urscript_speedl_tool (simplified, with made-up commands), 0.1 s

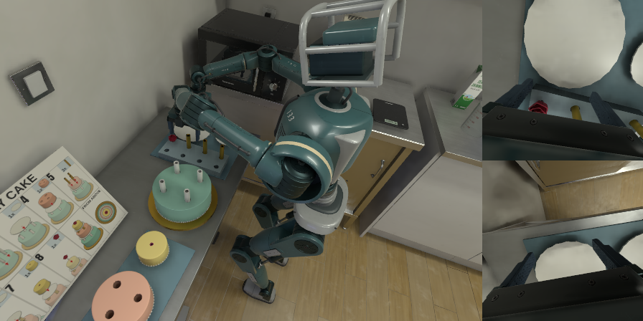R -125 769 1006, 0 100 2, 96 0 -27, 110. L -168 770 854, 0 100 1, 96 0 -28, 110. Base. Camera 1642, 8 73 68, 99 -10 0

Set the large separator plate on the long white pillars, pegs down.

right: speedl(in_tool([-0.001, -0.001, 0.082, 0.00, 0.00, 0.00]), a=5)
right: rq_move(1)
left: speedl(in_tool([0.004, 0.003, 0.080, 0.00, 0.00, 0.00]), a=5)
left: rq_move(0)
set_base([0.000, 0.000, 0.00])
